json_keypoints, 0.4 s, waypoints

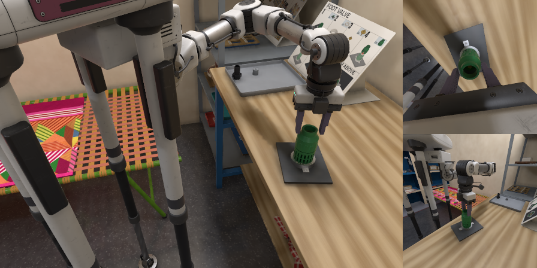R 451 -352 130, 0 0 -100, 61 -79 0, 52. Base. Camera -198 -593 621, 55 56 -62, 69 -72 -4
{"arm": {"points": [451.8, -351.8, 249.9, 429.3, -323.9, 129.9, 473.1, -380.5, 129.9]}, "base": [0.0, 0.0, 0.000]}

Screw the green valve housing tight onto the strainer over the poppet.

{"arm": {"points": [452.1, -352.0, 249.9, 415.1, -352.0, 130.2, 486.7, -352.7, 129.5]}, "base": [-0.1, -0.1, 0.000]}
